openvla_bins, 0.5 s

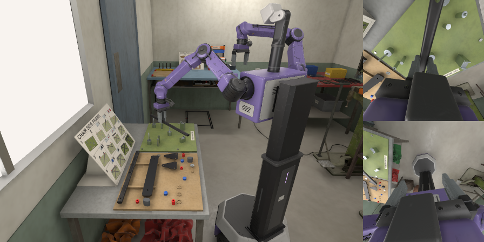R 387 -383 1425, -1 91 41, 88 -19 43, 94. L -127 -6 1403, -1 91 41, 76 -26 60, 21. Base. Camera 702, 1 -91 -41

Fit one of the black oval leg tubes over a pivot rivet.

128 128 128 128 128 128 255 132 125 146 130 120 125 0 128 128 128
